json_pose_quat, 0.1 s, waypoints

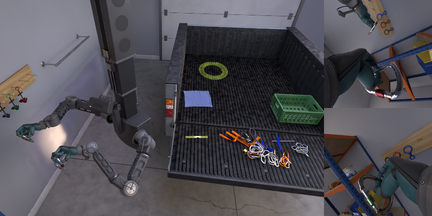R 655 -273 539, 87 43 -23, 49 -82 29, 0, tips 17 34 106, 19 53 108, 7 45 63, -10 43 56. L 586 46 523, 97 23 1, -22 93 -28, 0, tips 18 -36 106, 19 -55 107, 6 -44 63, -10 -43 55. Base. Camera 655 1000 1517, -55 -54 -64, -69 72 -1
{"right": {"position": [0.655, -0.273, 0.539], "rotation": [0.049, -0.728, -0.295, -0.617], "gripper": 0.000, "thumb": [0.017, 0.034, 0.106], "index": [0.019, 0.053, 0.108], "middle": [0.007, 0.045, 0.063], "ring": [-0.010, 0.043, 0.056]}, "left": {"position": [0.586, 0.046, 0.523], "rotation": [0.711, -0.182, 0.679, -0.019], "gripper": 0.000, "thumb": [0.018, -0.036, 0.106], "index": [0.019, -0.055, 0.107], "middle": [0.006, -0.044, 0.063], "ring": [-0.010, -0.043, 0.055]}, "base": [0.000, 0.000, 0.000]}

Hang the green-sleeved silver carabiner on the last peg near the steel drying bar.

{"right": {"position": [0.656, -0.272, 0.538], "rotation": [0.048, -0.731, -0.296, -0.614], "thumb": [0.020, 0.047, 0.099], "index": [0.023, 0.036, 0.095], "middle": [0.007, 0.044, 0.063], "ring": [-0.010, 0.042, 0.056]}, "left": {"position": [0.586, 0.045, 0.523], "rotation": [0.707, -0.185, 0.682, -0.019], "thumb": [0.020, -0.051, 0.098], "index": [0.023, -0.039, 0.095], "ring": [-0.010, -0.043, 0.056]}, "base": [0.029, -0.041, -0.183]}
